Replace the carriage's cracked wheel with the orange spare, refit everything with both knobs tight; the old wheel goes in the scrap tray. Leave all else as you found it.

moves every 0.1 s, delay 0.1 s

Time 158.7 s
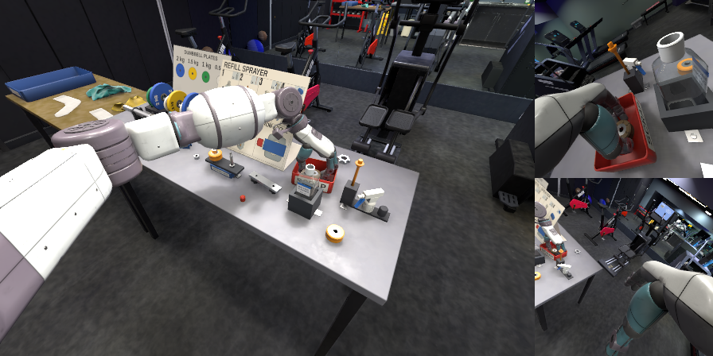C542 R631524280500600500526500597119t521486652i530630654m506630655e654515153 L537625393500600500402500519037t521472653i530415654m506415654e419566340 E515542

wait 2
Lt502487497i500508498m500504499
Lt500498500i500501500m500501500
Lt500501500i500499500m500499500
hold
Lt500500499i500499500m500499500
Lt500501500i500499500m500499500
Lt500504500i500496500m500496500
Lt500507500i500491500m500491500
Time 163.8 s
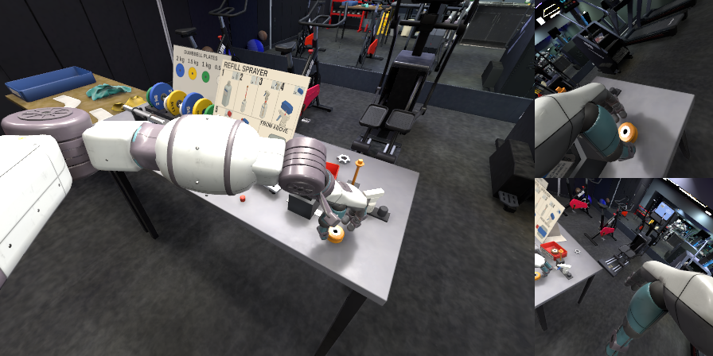C542 R631525280500600500526500597119t521486652i530630654m506630655e654515153 L543623336500600499409500459057t521480653i530404654m506403655e404558338 E515542

L500508500
hold
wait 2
Lt500497500i500503500m500504500
Lt500495500i500505500m500506500
hold
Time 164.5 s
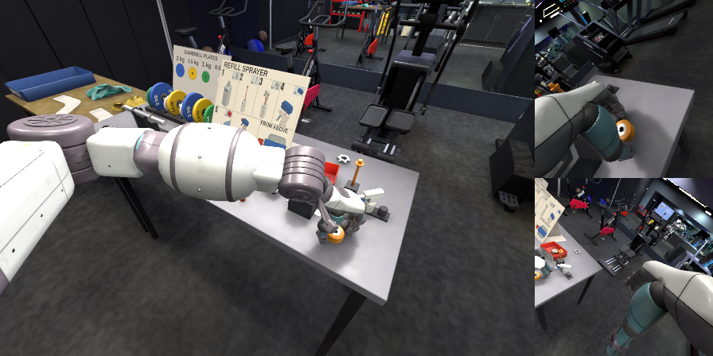C542 R631525280500600500526500597119t521486652i530630654m506630655e654515153 L543626336500600499409500459054t521479653i530405654m506405655e405561337 E515542

Lt500496500i500505500m500506500
Lt500496500i500505500m500506500
Lt500496500m500506500
Lt500496500i500505500m500506500
Lt500501500i500505500m500501500
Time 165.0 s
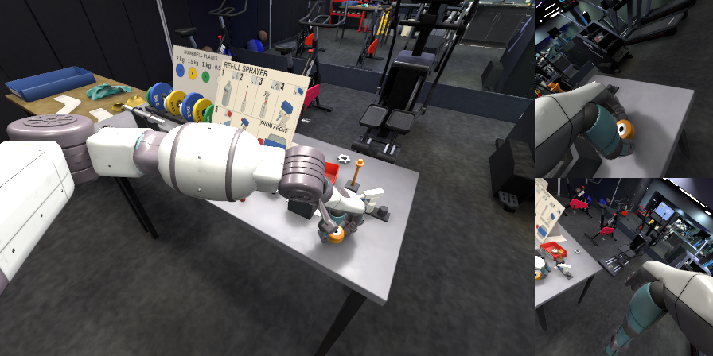C542 R631525280500600500526500597119t521486652i530630654m506630655e654515153 L543626336500600499409500459041t521474653i530412655m506414655e405561337 E515542

Lt500496499i500502500m500502499
Lt501486497i500506498m500504498
Lt502476495i500510497m500507497
Lt502475494i500513496m501508497
Li500514496m501509497
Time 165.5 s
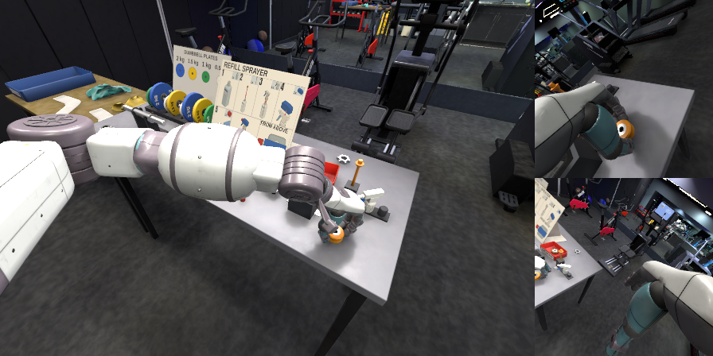C542 R631525280500600500526500597119t521486652i530630654m506630655e654515153 L543626336500600499409500459037t522472653i530414654m505415654e405561337 E515542

Lt501483497i499510498m501507498
Lt501484497i499509498
Lm500507498
hold
L500495500
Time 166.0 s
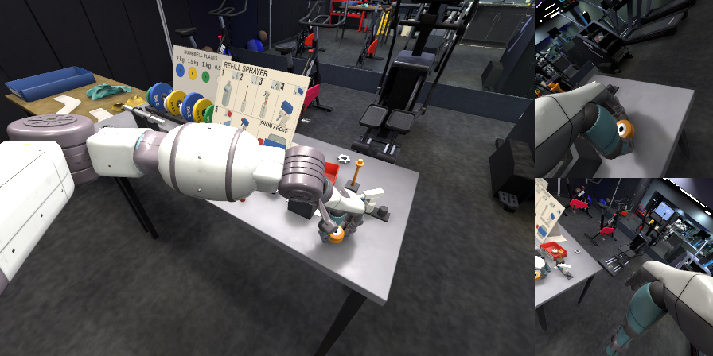C542 R631525280500600500526500597119t521486652i530630654m506630655e654515153 L543626336500600499409500459037t522472653i530414654m506415655e405561337 E515542

L500485500
L500471500e499481503
L500457499e499473504
L500448500t501482496i500510498e499469504
L500445500t501480495i500512497m500508497e500470503
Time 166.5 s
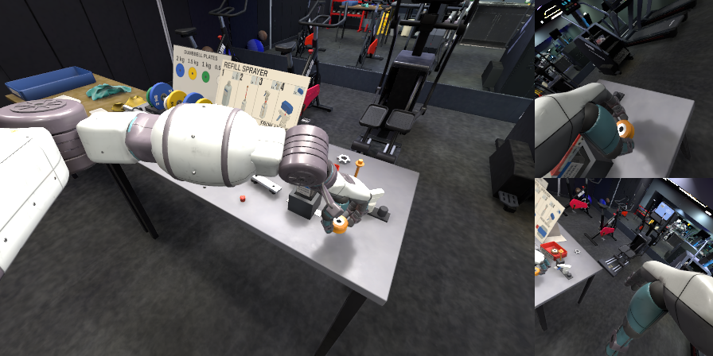C542 R631525280500600500526500597119t521486652i530630654m506630655e654515153 L543610336500600500409500459037t522472653i530414654m506415655e404552339 E515542

L500445500t501477495i500513497m501509498e501469503
L499444500t502476494i499514496m501509497e500468502
L493450505500499500500e494473499
L483456515500498500500m500510497e484477494
L471470525500496500500e473486489
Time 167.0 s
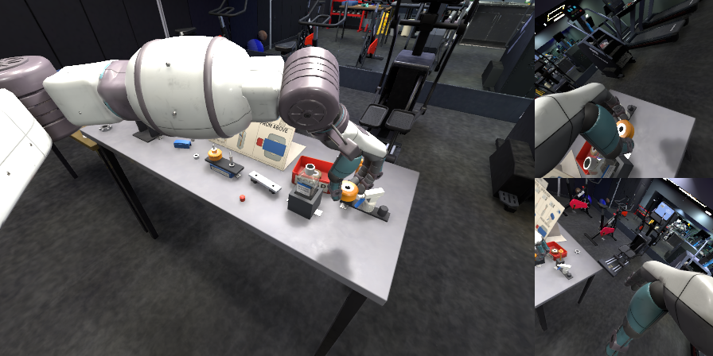C542 R631524280500600500526500597119t521486652i530630654m506630655e654515153 L541585338500600500409500458037t521472653i530414654m506415655e403539339 E515542

L462485532500495500500e466494485
L458496536500495500500e461499482
L457501537499494500500e465503482
L458500537500494500500e468502482
L459501535500494501500e468502482
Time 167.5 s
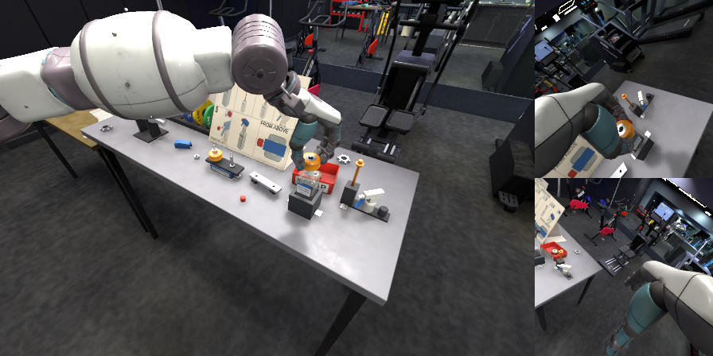C542 R631524280500600500526500597119t521486652i530630654m506630655e654515153 L519579356501600499414500449037t521472653i529414654m505415655e383536329 E515542

L459498536500495500500t501480495i500512497m501508497e472500482
L459500535500495500500t501483496i500510498m501507498e473502482
L458500536500494501500t501480495i500512497m501508497e475503483
L458500536500494501500t502477495i500513497m500509497e478502484
L458500536500494501500t502479495i500512497e481500485
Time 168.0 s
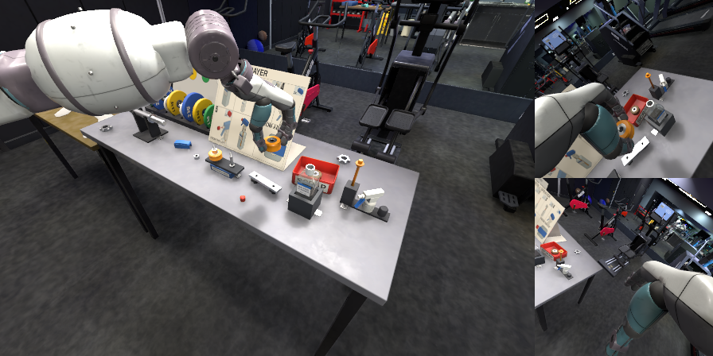C542 R631524280500600500526500597119t521486652i530630654m506630655e654515153 L498579375500600499419500441037t521472653i530414654m506415655e370537321 E515542

L459499536501494500500t502478495i500513497e483501486
L459500536501494500500t502477494i499514497e486501488
L458502536500495500500m501509497e486502488
L461505534500495500500
L467518529500495500500
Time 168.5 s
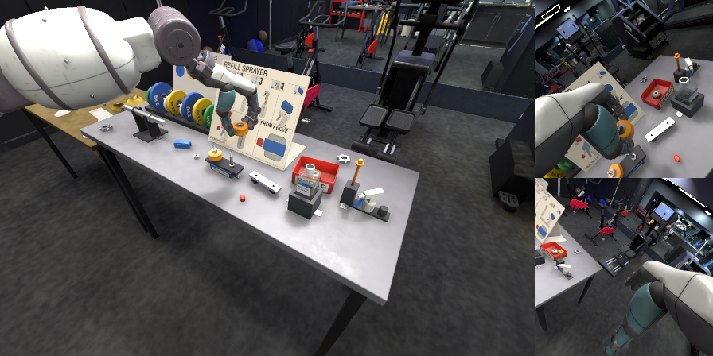C542 R631524280500600500526500597119t521486652i530630654m506630655e654515153 L476580394501600499425500433037t522472653i530414654m505415655e362538314 E515542

L477526520500496501500
L488526510501498501500t501479495i500513497
L497518503501499500500t501481496i500511497m501508498
L500508500t501484497i500509498m501507498
Lt501483496i499510497
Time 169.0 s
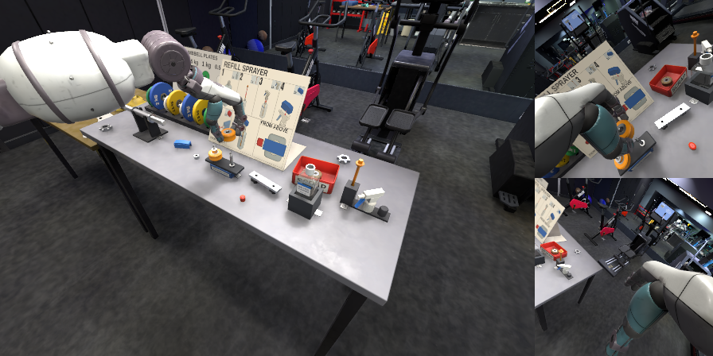C542 R631524280500600500526500597119t521486652i530630654m506630655e654515153 L470590399501600500428500430037t521472653i530415654m506415655e360542312 E515542

Lt501484497i499509498
hold
L500504500
L500511499
L500518499e499503499
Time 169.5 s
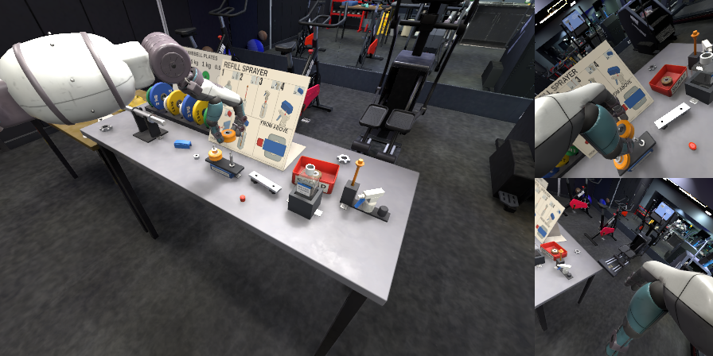C542 R631524280500600500526500597119t521486652i530630654m506630655e654515153 L470592399500600500428500430037t521472653i530414654m506415655e360543312 E515542

L500521500e499503499
L500522501
L500523500
L500521500
L500516500
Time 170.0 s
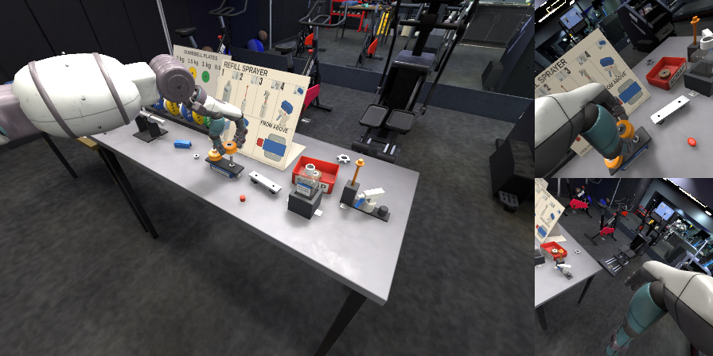C542 R631524280500600500526500597119t521486652i530630654m506630655e654515153 L470603399500600500428500430037t521472653i530414654m506415655e360546312 E515542

L500510500
hold
hold
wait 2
L500501500
L500503500
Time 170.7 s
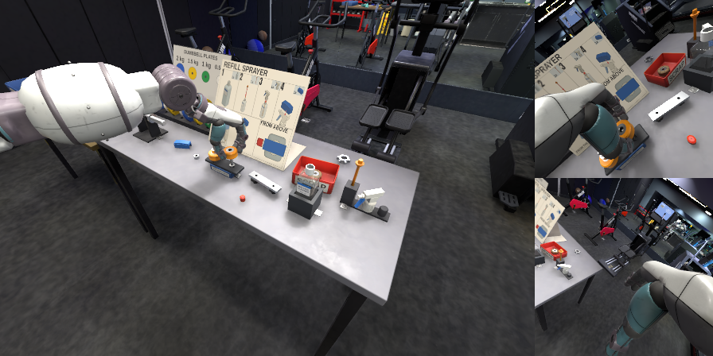C542 R631524280500600500526500597119t521486652i530630654m506630655e654515153 L470606399500600500428500430037t521472653i530414654m506415655e360547312 E515542

L500505500
L500506500
L500506500
L500506500
L500506500
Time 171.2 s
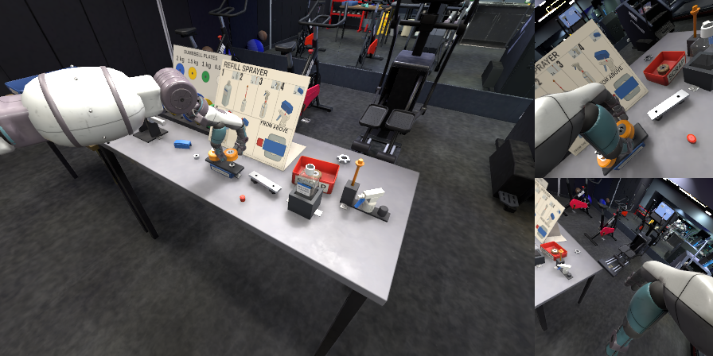C542 R631524280500600500526500597119t521486652i530630654m506630655e654515153 L470608399500600500428500430037t521472653i530414654m506415655e360548312 E515542

L500506500
L500506500
L500506500
L500506500
L500505500
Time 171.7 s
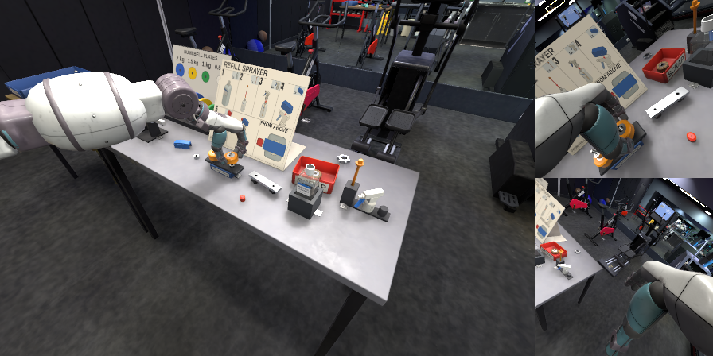C542 R631524280500600500526500597119t521486652i530630654m506630655e654515153 L470612399500600500428500430037t521472653i530414654m506415655e360549312 E515542

L500505500
L500506500
L500506500
L500506500e501498501
L500505500
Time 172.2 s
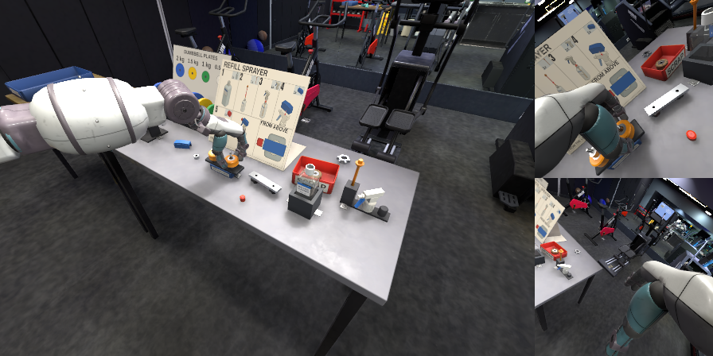C542 R631524280500600500526500597119t521486652i530630654m506630655e654515153 L470614399500600500428500430037t521472653i530414654m506415655e361550312 E515542

L500503500
hold
Lt502481496i500511498m500508498
Lt503478495i500513497m500509497
L500500500t503476494i500514496
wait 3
Lt502480495i499511497m500508497
Lt501492499i500505499m500503499
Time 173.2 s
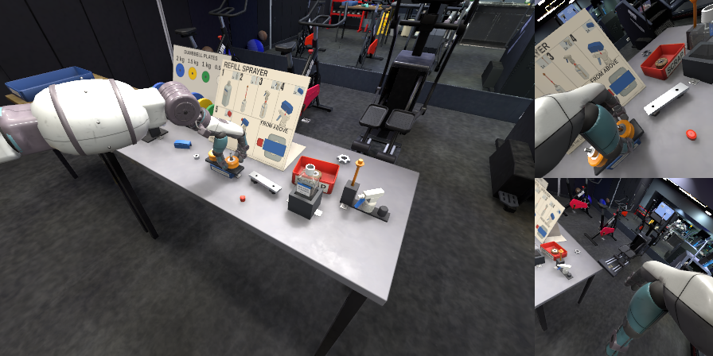C542 R631524280500600500526500597119t521486652i530630654m506630655e654515153 L470616399500600500428500430037t522472653i530415654m505415655e361550312 E515542

Lt500501500i501500500m501500500
Li500499500m500499500
Lm500499500
Lt500500499i499499500m500499500
Lt500502500i500498500m500498500
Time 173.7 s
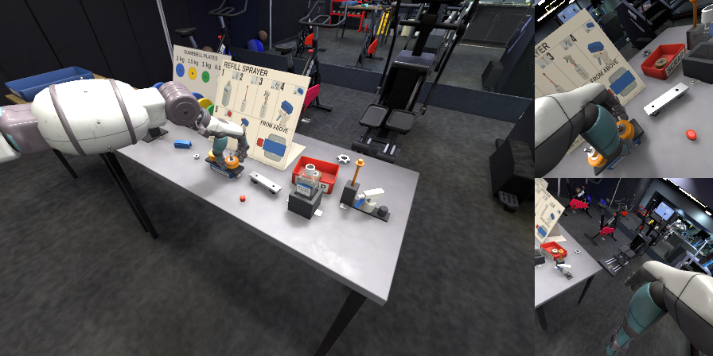C542 R631524280500600500526500597119t521486652i530630654m506630655e654515153 L470616399500600500428500430041t522474653i530413654m506413655e361550312 E515542

Lt500506500i500494500m500492500
Lt500508500i500491500m500489500
Lt500505500m500492500
hold
hold
hold
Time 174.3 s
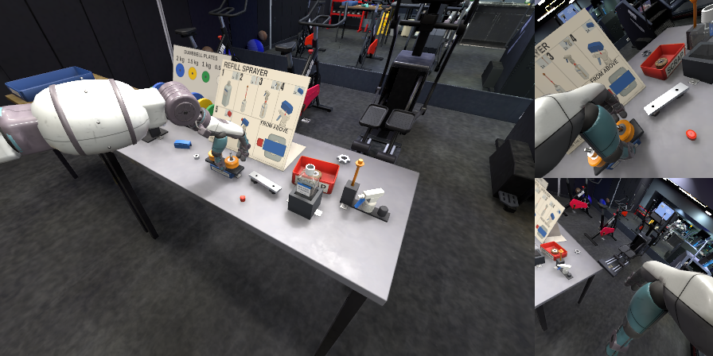C542 R631524280500600500526500597119t521486652i530630654m506630655e654515153 L470616399500600500428500430058t521481653i530404654m505403655e361550312 E515542

L500495500
L500487500
L500477500
L500470499
L500471499
L500477500
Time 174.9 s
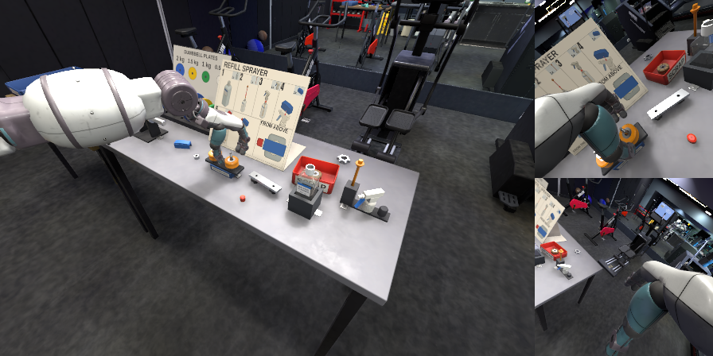C542 R631524280500600500526500597119t521486652i530630654m506630655e654515153 L470606399501600500428500430058t521481653i530404654m505403655e360547312 E515542

L500488500
hold
hold
hold
Lt500502501i499497501m500504498
Lt500511502i497487502m501520488
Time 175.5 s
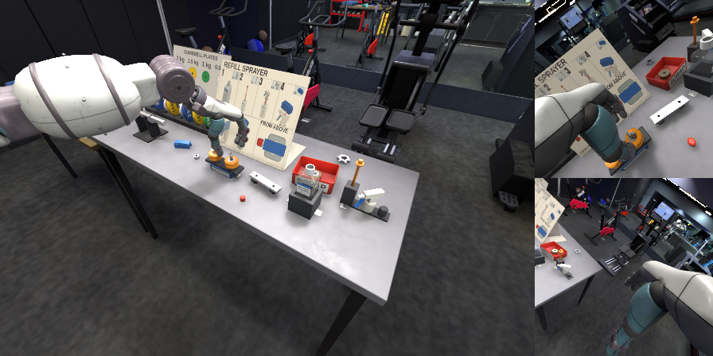C542 R631524280500600500526500597119t521486652i530630654m506630655e654515153 L470601399500600500428500430058t521481653i530403654m505403655e360546312 E515542

Lt500522501i494478501m502535469
Lt500527499i493477499m502537448
Lt500522497i497480497m499522457
Li497485496m499509474
Li497494498m502501489
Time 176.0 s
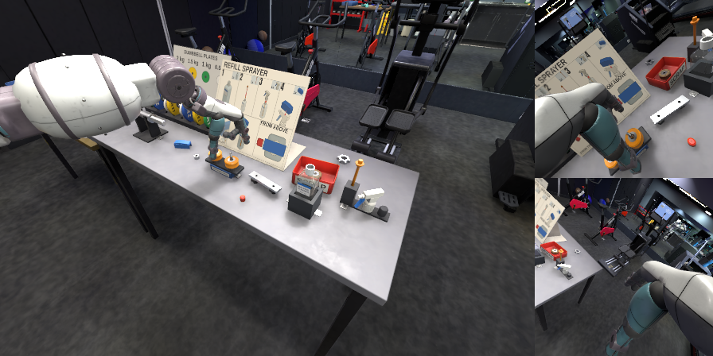C542 R631524280500600500526500597119t521486652i530630654m506630655e654515153 L470601399500600500428500430081t521511653i524374654m507445602e360546312 E515542

Li497497499m501501493
L500499500t500499500i497501500
L498492502t500496501i499506501
L494483504500499500500t500493501i500509501e497491498
L481482512500498500500t500491501i500510501e495489496
